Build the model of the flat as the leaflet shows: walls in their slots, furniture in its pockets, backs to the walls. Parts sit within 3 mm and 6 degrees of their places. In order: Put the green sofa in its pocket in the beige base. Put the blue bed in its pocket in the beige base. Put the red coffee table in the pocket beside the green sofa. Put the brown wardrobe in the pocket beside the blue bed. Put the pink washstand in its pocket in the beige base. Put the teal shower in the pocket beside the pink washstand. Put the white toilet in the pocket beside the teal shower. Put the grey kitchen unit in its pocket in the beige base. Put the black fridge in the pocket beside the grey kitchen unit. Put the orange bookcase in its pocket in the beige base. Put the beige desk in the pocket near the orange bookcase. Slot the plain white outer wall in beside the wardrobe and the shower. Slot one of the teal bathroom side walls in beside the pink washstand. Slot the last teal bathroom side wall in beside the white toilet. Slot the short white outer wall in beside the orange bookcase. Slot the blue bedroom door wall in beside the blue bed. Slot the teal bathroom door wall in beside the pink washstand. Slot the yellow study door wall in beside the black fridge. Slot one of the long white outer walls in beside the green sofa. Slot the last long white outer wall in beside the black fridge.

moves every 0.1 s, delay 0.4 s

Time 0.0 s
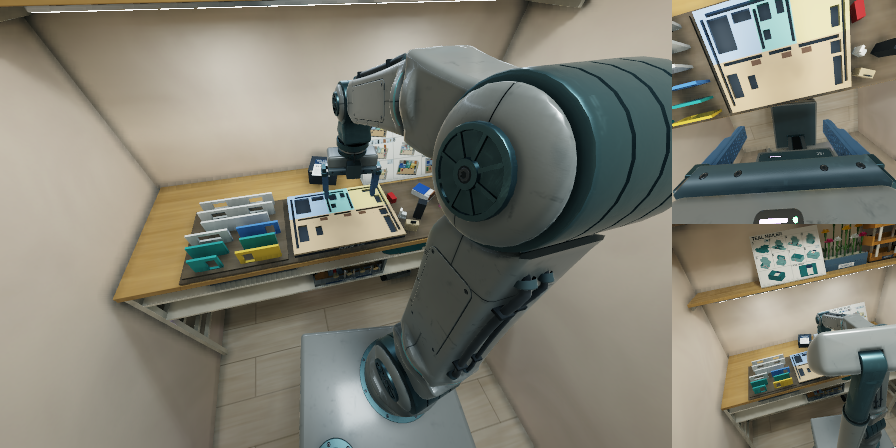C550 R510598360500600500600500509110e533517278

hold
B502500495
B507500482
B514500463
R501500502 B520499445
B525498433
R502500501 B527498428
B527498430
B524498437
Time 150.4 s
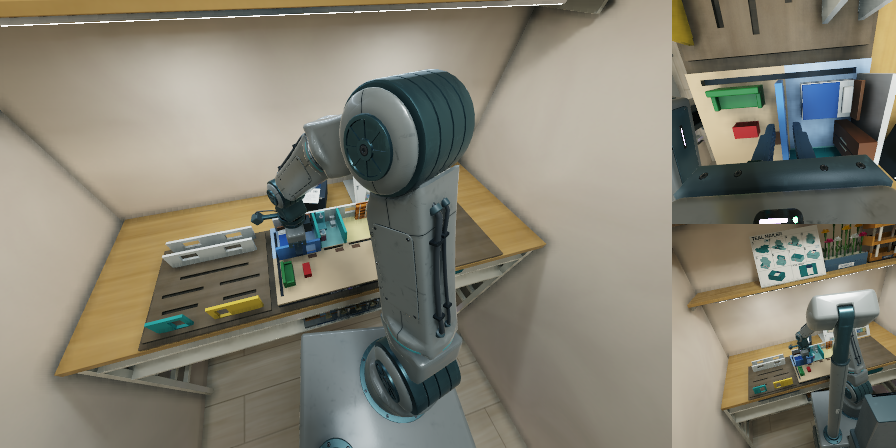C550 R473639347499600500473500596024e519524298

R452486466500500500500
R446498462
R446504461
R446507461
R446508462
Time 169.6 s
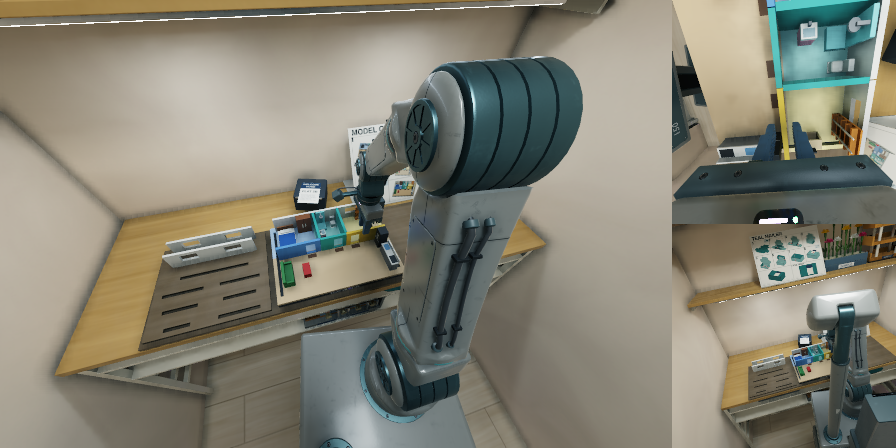C550 R520630361499600500473499596023e531519290

R430505492
R430505492
R430505491
R430505492
R430504492
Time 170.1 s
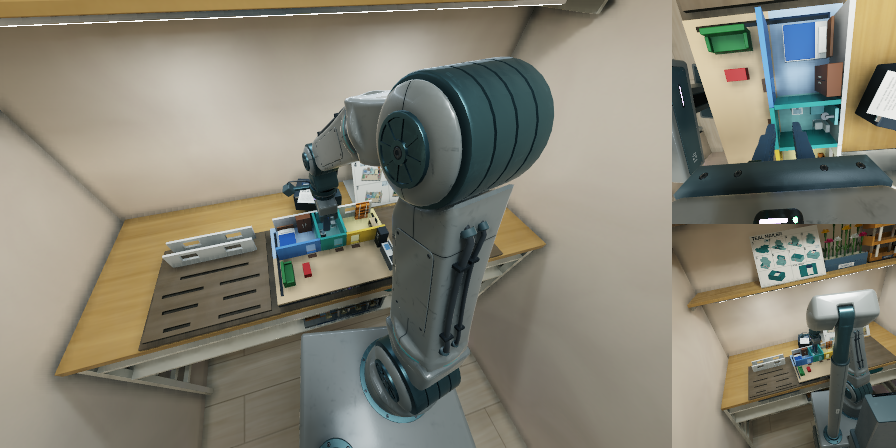C550 R483627357500600500473500596023e522521293

R430504492e461518512
R430505491
R430505491
R431506492
R436507493
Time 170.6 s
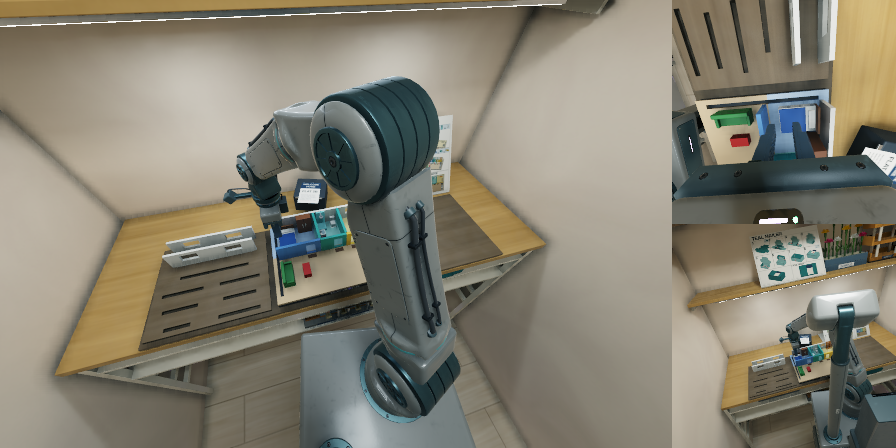C550 R451629352499600500473500596023e505529301

R445509493
R458510495
R473510497
R486509499
R495505499
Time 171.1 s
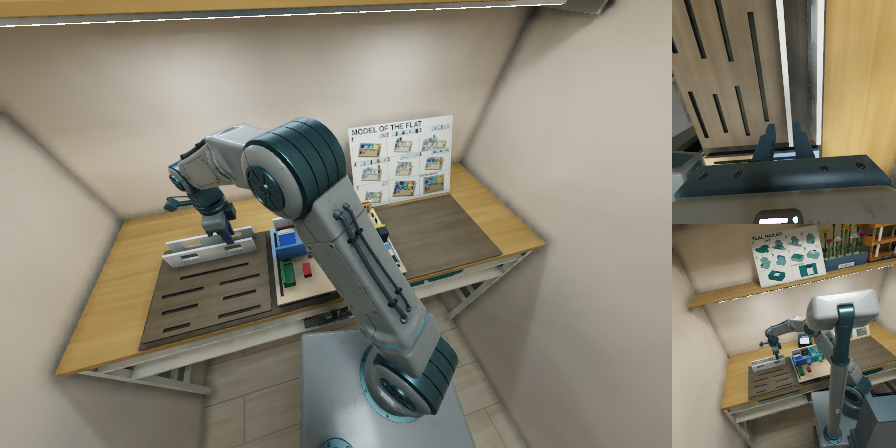C550 R417632348500600499473501596023e485542306

R499501500
hold
hold
hold
R501509500
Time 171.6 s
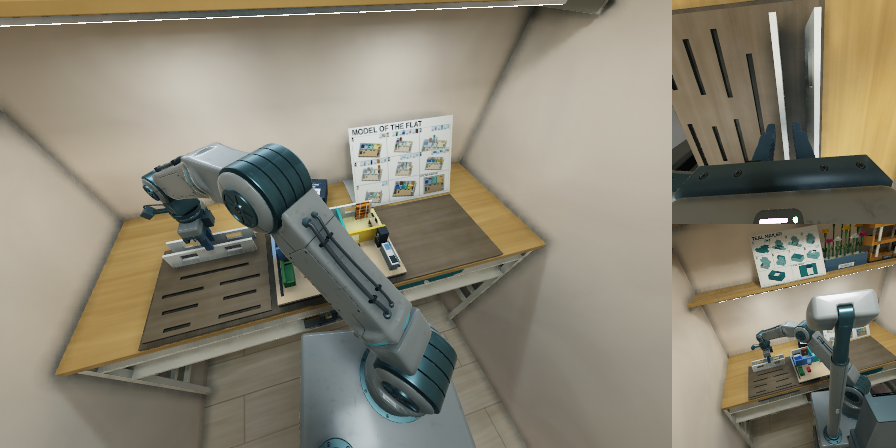C550 R407636347499600499473500596023e480547307

R500518500
R500521500
R500516500
R501508500
hold
hold
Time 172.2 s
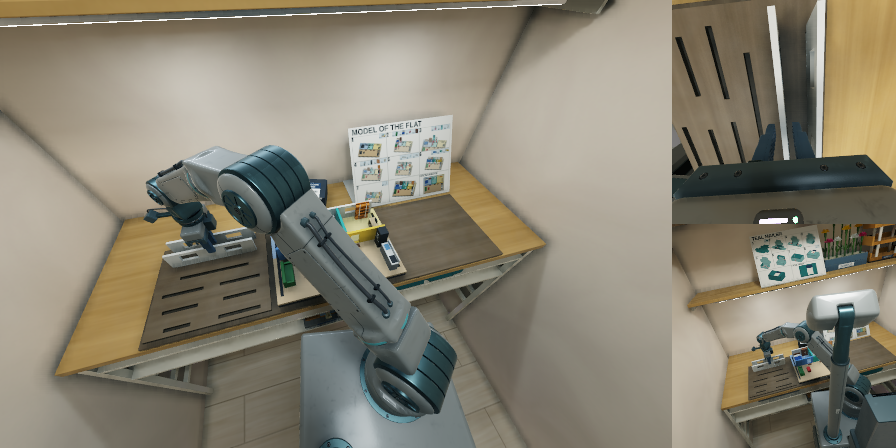C550 R407642347499600499473500596023e478549308

hold
R500500499500500500483
hold
hold
hold
hold
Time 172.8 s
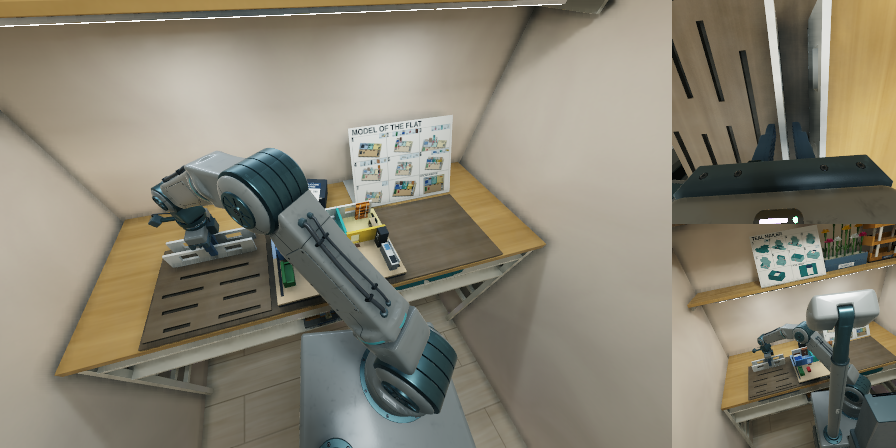C550 R407644347499600499473500596010e478550308

hold
R500494500
R500487500
R501476500
R504468500500501500500
R514463498500509500500
R526464496500518500500
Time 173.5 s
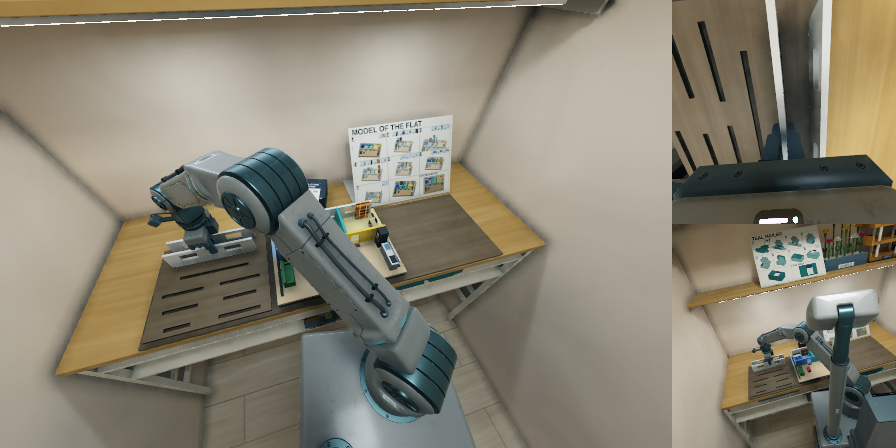C550 R407642346499600499473500596007e478549308

R535472494500529500500
R537481493500536500500
R538488492500540500500
R539491492500541500500
R540493493499541500500
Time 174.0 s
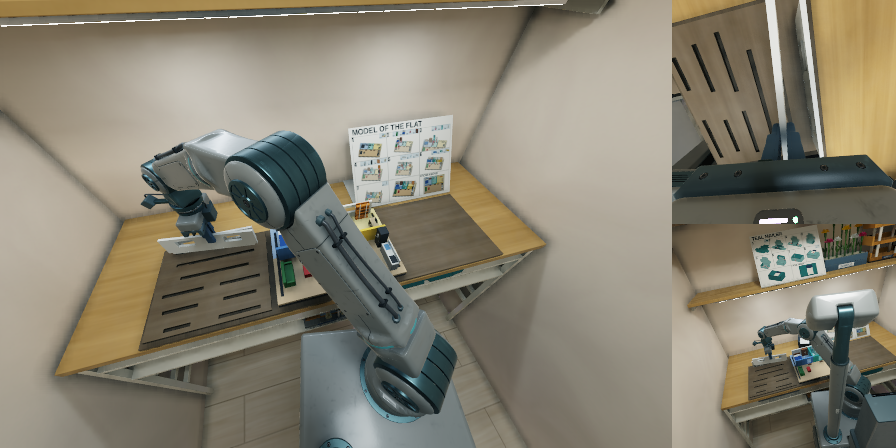C550 R416626345499600500496500600007e487538302

R540496493499541499500e520484479
R540498493500541499500
R540501492500541500500
R540507492500539500500
R539515493499535500500
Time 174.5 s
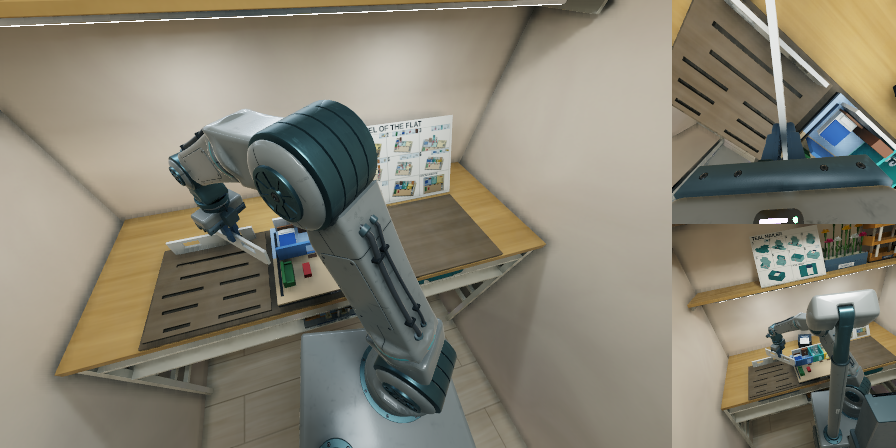C550 R435622342499600500562501578007e499528292

R529525494500522499500
R519532497500509500500
R508529499
R503520499
R500509499
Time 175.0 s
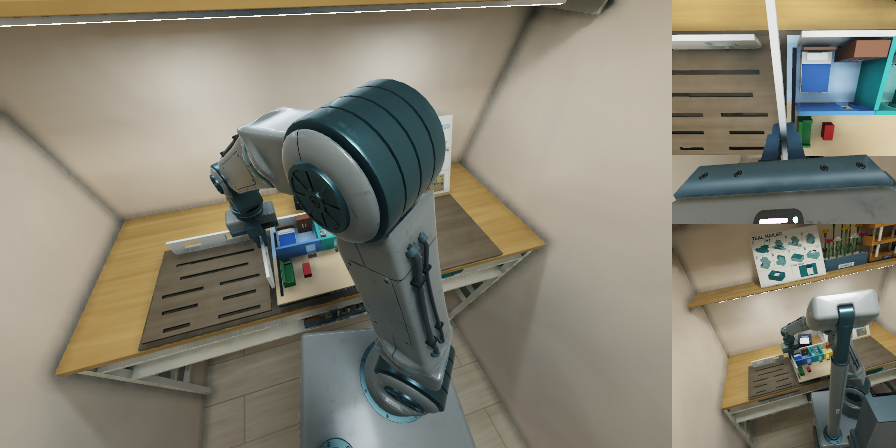C550 R454627338499600500596501528007e508523286

hold
hold
hold
hold
R501500500
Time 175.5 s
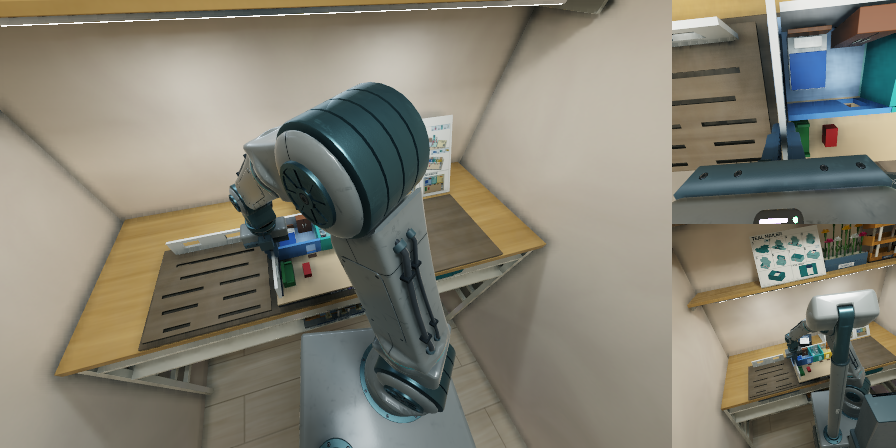C550 R456636338499600500596501527007e505524288

R501502501499500499500
R502503501
R502503501499500499500
R502503500499500500500
R501504500
R500505500
R500504501
R500503501
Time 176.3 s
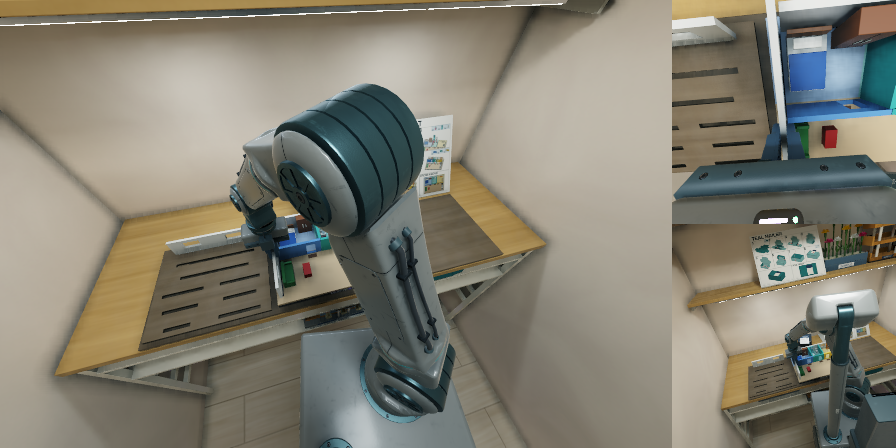C550 R457637338500600499596500527007e505525289

R500503501501500500500
R500504499502500500500
R500504499
R500504499
hold
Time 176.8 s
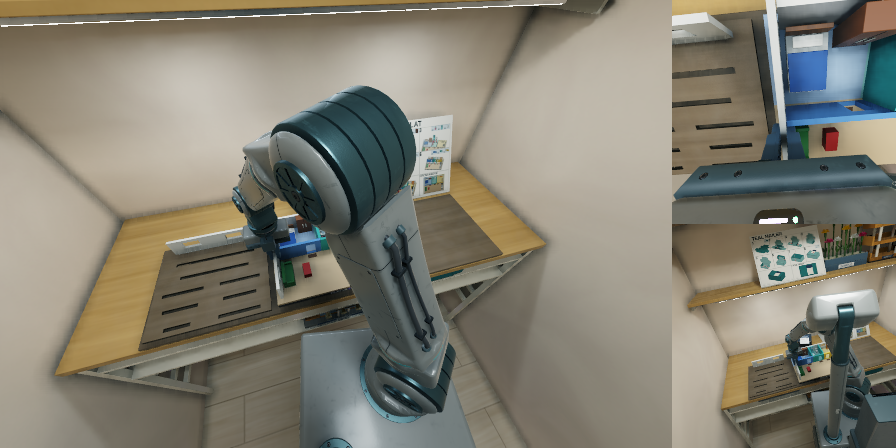C550 R457640338500600498596501527007e504525290

hold
R500500500
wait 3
R500500500500500500506
hold
hold
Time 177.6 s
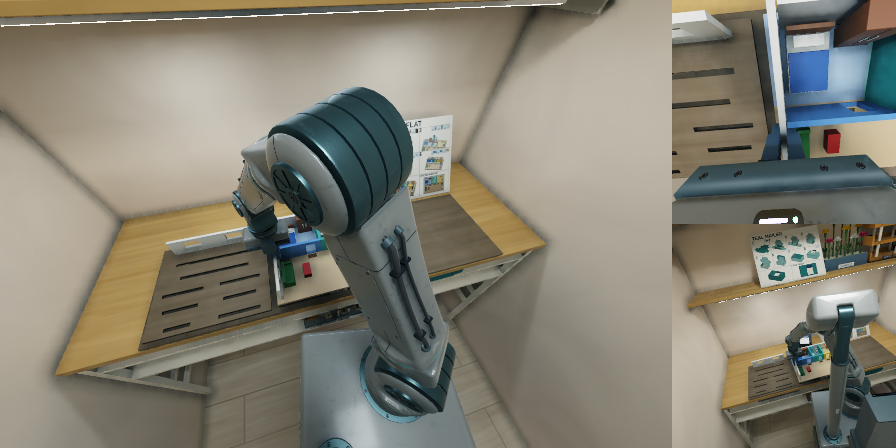C550 R457641338500600500596500527007e503525289

hold
R500497500
R501488500
R500474500
R496457501
R486451504500496501500
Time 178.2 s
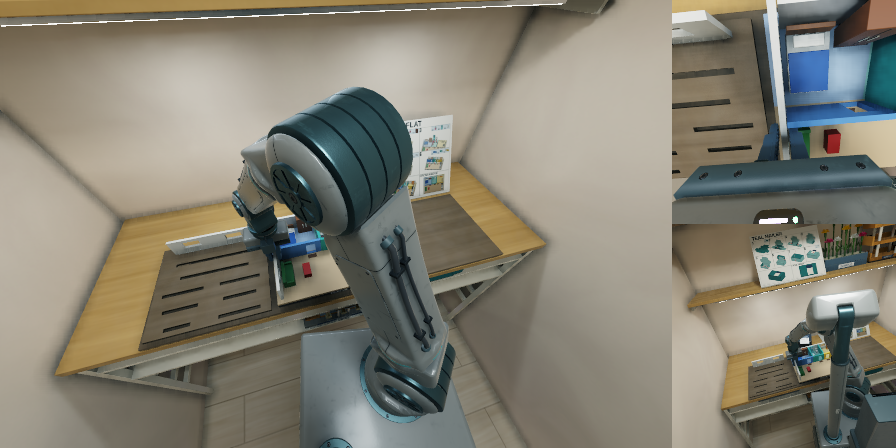C550 R457641338500600500596500527013e503525289

R470462510500484500500
R455481514500472500500
R448498516500464499500
R449507515500460500500
R451511515500458500500
